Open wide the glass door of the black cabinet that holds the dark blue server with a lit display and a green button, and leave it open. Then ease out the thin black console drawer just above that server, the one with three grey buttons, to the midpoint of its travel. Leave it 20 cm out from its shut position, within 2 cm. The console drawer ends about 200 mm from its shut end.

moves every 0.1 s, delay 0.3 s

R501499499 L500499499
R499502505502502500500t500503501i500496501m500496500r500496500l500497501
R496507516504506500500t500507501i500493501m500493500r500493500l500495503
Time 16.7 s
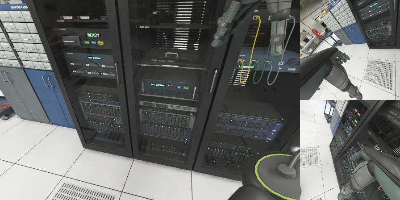C532 R555513333500600500447500585114t518487647i525624648m505625649r485625645l467623622e639509310 L362536253499600500553500415114t518513647i525376648m505376649r485375645l467377622e384481145

R492513528507510501500t500510501i500491500m500490500r500490500l500493504
R489517539509514502500t500511500i500491500m500490500r500490500
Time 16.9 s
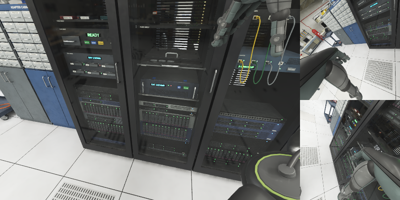C532 R555513333500600500447500585114t518487647i525624648m505624649r485625645l467623622e639509310 L362536254500600500553500415114t518513647i525376648m505376649r485375645l467377622e384481145

R486520547512516503500t500510500i500490500m500489500r500490500l501494503
R486523553514518504500t500510500i500490500m500489500r500490500l500494502e493509520 L501500499
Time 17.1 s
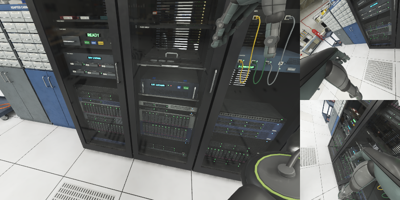C532 R554514336500600502450498586108t518493648i525618650m505619649r485619645l466619624e638510311 L362536254500600500553500415114t518513647i525376648m505376649r485375645l467377622e384481146

R487525556516519505500t500510500i500489500m500489500r500489500l500493503e491514525
R487527558517519506500t500511500i500490500m500490500r500489500l500491502e485527541
